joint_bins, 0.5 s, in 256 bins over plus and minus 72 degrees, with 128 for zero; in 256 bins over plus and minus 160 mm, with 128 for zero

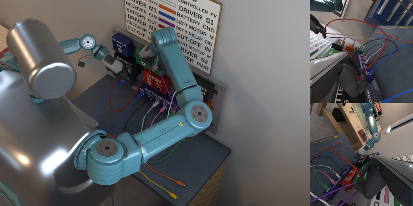R joints 81 18 -61 89 75 -83 -33, 508 -21 359, 32 -16 -93, 1 99 -17, 0, tips 19 36 106, 19 54 108, 6 45 65. L joints 47 43 -49 87 93 -55 -72, 518 178 171, 33 -15 -93, -4 98 -17, 0, tips 17 -36 106, 19 -53 108, 6 -44 67. Torso joints 452. Base. Camera -295 -671 1308, 52 42 -74, 64 -77 0

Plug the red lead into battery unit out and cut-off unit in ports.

128 128 127 131 124 126 143 0 128 128 128 128 128 128 128 128 128 128 128 128 128 128 128 128 2 128 128 128 128 128 128 128 128 128 128 128 128 128
